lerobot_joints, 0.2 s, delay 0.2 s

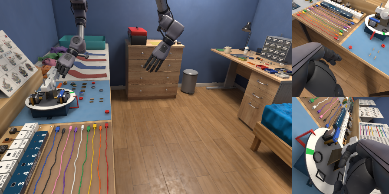R joints -61 -4 103 -90 -26 76, 90 -297 156, -2 -46 -89, 99 -14 5, 15, tips 16 25 108, 23 68 110, 5 43 75, -11 40 67, -27 37 60. L joints -34 26 138 51 -86 0, 180 211 269, -53 -26 -81, -77 55 32, 96, tips 15 12 123, 26 -105 124, 5 -106 125, -16 -106 122, -40 -102 103. Torso joints 772. Base. Camera 1168 -27 568, -86 19 -46, 19 98 5
{"right_j1.pos": -60.6, "right_j2.pos": -3.8, "right_j3.pos": 103.1, "right_j4.pos": -90.2, "right_j5.pos": -25.8, "right_j6.pos": 75.5, "right_grip.pos": 16, "right_thumb_x.pos": 15.5, "right_thumb_y.pos": 25.3, "right_thumb_z.pos": 108.1, "right_index_x.pos": 22.8, "right_index_y.pos": 67.8, "right_index_z.pos": 109.5, "right_middle_x.pos": 5.0, "right_middle_y.pos": 43.3, "right_middle_z.pos": 74.6, "right_ring_x.pos": -11.3, "right_ring_y.pos": 39.9, "right_ring_z.pos": 66.5, "right_little_x.pos": -27.0, "right_little_y.pos": 37.2, "right_little_z.pos": 59.7, "left_j1.pos": -34.5, "left_j2.pos": 25.6, "left_j3.pos": 137.7, "left_j4.pos": 51.2, "left_j5.pos": -86.1, "left_j6.pos": 0.0, "left_grip.pos": 100, "left_thumb_x.pos": 15.0, "left_thumb_y.pos": 12.0, "left_thumb_z.pos": 123.1, "left_index_x.pos": 25.9, "left_index_y.pos": -105.4, "left_index_z.pos": 124.4, "left_middle_x.pos": 5.0, "left_middle_y.pos": -106.2, "left_middle_z.pos": 125.3, "left_ring_x.pos": -16.1, "left_ring_y.pos": -106.3, "left_ring_z.pos": 121.7, "left_little_x.pos": -39.7, "left_little_y.pos": -102.0, "left_little_z.pos": 103.2, "t1.pos": 771.6, "forward.pos": 0.0, "left.pos": 0.0, "turn_left.pos": 0.0}

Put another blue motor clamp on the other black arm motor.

{"right_j1.pos": -57.0, "right_j2.pos": 0.0, "right_j3.pos": 84.7, "right_j4.pos": -122.4, "right_j5.pos": -27.3, "right_j6.pos": 115.5, "right_grip.pos": 16, "right_thumb_x.pos": 15.6, "right_thumb_y.pos": 25.4, "right_thumb_z.pos": 108.1, "right_index_x.pos": 22.7, "right_index_y.pos": 67.5, "right_index_z.pos": 108.8, "right_middle_x.pos": 5.0, "right_middle_y.pos": 43.3, "right_middle_z.pos": 74.7, "right_ring_x.pos": -11.3, "right_ring_y.pos": 40.2, "right_ring_z.pos": 66.9, "right_little_x.pos": -27.1, "right_little_y.pos": 37.1, "right_little_z.pos": 59.7, "left_j1.pos": -34.5, "left_j2.pos": 25.5, "left_j3.pos": 137.7, "left_j4.pos": 51.2, "left_j5.pos": -86.0, "left_j6.pos": 0.0, "left_grip.pos": 100, "left_thumb_x.pos": 15.0, "left_thumb_y.pos": 11.9, "left_thumb_z.pos": 123.1, "left_index_x.pos": 25.9, "left_index_y.pos": -105.4, "left_index_z.pos": 124.4, "left_middle_x.pos": 5.0, "left_middle_y.pos": -106.2, "left_middle_z.pos": 125.3, "left_ring_x.pos": -16.1, "left_ring_y.pos": -106.3, "left_ring_z.pos": 121.7, "left_little_x.pos": -39.7, "left_little_y.pos": -102.0, "left_little_z.pos": 103.2, "t1.pos": 771.6, "forward.pos": 0.0, "left.pos": 0.0, "turn_left.pos": 0.0}
